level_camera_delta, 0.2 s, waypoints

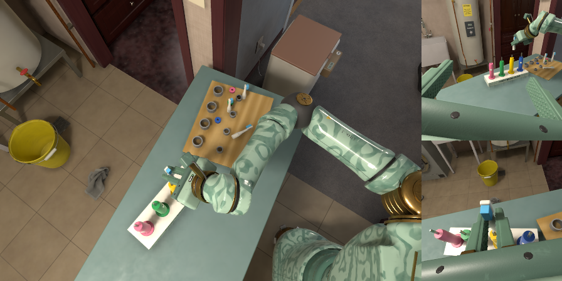R -124 681 173, -72 60 36, 45 0 89, 12. L 22 573 -332, -51 7 86, 84 28 47, 110. Base. Camera 1781, -3 93 36, 100 3 0

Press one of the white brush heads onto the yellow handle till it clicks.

R494515491500500500488 L500500500500500500500
